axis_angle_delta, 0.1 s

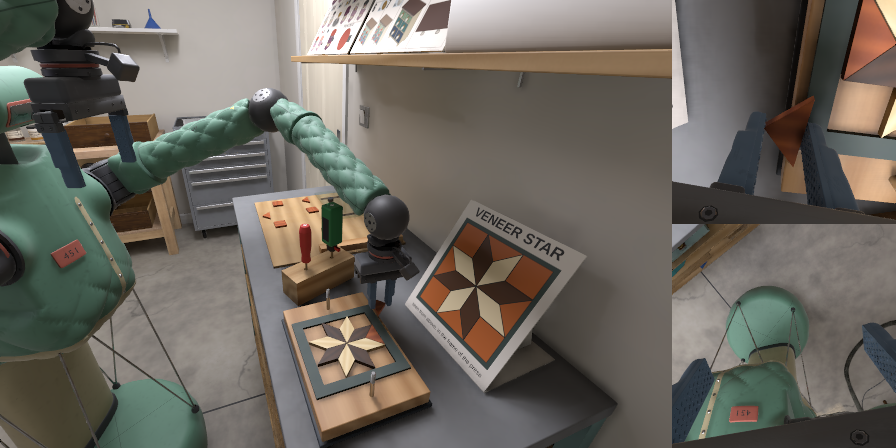R 428 -205 410, 0 0 -100, 0 -100 0, 110. L 871 -94 68, 1 0 -100, -96 -27 0, 28. Camera 783 -667 553, -2 89 -45, 100 2 0

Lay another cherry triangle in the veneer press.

right position: 0.0 0.0 0.0; rotation: -0.74 -0.65 0.18 0.1
left position: -3.9 -3.8 1.1; rotation: 0.05 0.03 1.00 1.5; gripper: 0.1
